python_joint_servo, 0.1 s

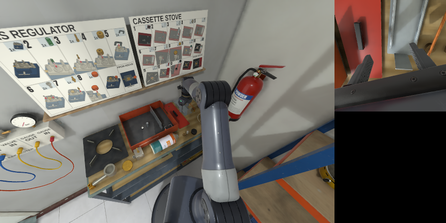R joints -18 58 54 0 70 136, 624 179 876, -1 -1 -100, 88 -47 0, 75. Torso joints 473. Base. Camera 18 172 1497, 65 15 -75, 23 -97 0
arm.servo_j([-0.310, 1.004, 0.935, -0.008, 1.215, 2.375])
arm.gripper.move(0.075)
torso.move(0.473)
base.move(0.000, 0.000, 0.000)

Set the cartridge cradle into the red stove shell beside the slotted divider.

arm.servo_j([-0.290, 1.033, 0.900, -0.014, 1.232, 2.515])
